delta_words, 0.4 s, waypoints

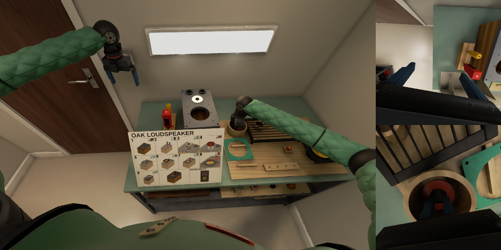R 301 750 581, 0 100 0, -14 0 -99, 18. L -302 425 610, 0 100 0, 99 0 -13, 110. Base. Camera 781, 0 78 63, 100 0 0

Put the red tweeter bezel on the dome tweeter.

R left 13 up 96 away 5 ccw 1 open 9 L right 0 B500500500
